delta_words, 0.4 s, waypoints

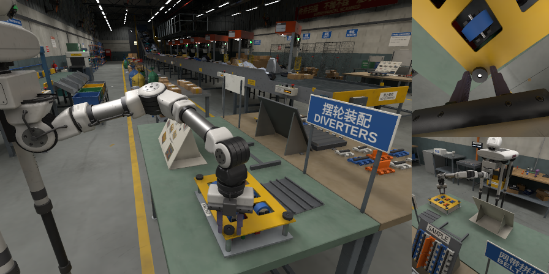R 60 447 476, 0 100 0, 99 0 -15, 38. Base. Camera 534, 0 36 93, 100 1 0

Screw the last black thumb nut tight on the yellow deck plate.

R left 1 ccw 19 close 38 B500500500
